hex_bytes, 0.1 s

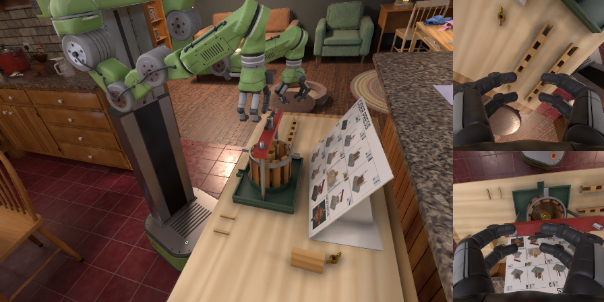R 47 347 646, 0 100 0, 41 0 91, 35, tips 18 -26 131, 18 25 131, -18 26 131, -18 -26 130. L 232 475 994, 0 100 0, -98 0 -22, 34, tips 18 25 131, 18 -25 130, -18 -25 131, -18 25 131. Base. Camera 668, -6 58 81, 99 11 0

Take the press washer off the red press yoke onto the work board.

75776E7FB8057E09DCB86800800800800800800800800800800800800800800800800800800BA5800800800800800800800800800800800800800800800
